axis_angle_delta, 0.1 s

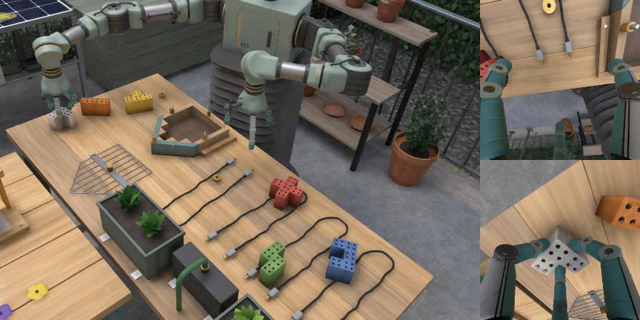R 594 -517 61, 0 0 -100, -18 98 0, 37, tips 0 -26 146, 22 12 146, -24 14 146. L 441 143 150, 0 0 -100, 0 -100 0, 142, tips 0 82 147, 71 -41 147, -71 -41 147. Base. Camera 1530 559 1053, -69 -28 -67, -44 90 8

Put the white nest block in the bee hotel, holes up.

right position: -0.3 0.4 4.0; rotation: 0.02 0.02 1.00 3.0; gripper: 2.2; thumb: 0.0 0.7 -0.2; index: -0.7 -0.4 -0.3; middle: 1.0 -0.7 -0.4
left position: 0.0 0.0 0.0; rotation: -0.67 -0.74 0.00 0.1
base: 0.0 0.0 0.0
